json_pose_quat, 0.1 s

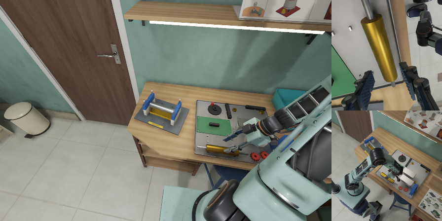R 349 -117 99, 1 44 -90, -100 2 0, 51. Base. Camera -4 146 737, 63 9 -77, 14 -99 0
{"arm": {"position": [0.349, -0.117, 0.099], "rotation": [0.160, -0.681, 0.697, 0.157], "gripper": 0.051}, "base": [0.000, 0.000, 0.000]}

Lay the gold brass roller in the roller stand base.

{"arm": {"position": [0.349, -0.117, 0.097], "rotation": [0.159, -0.682, 0.697, 0.156]}}
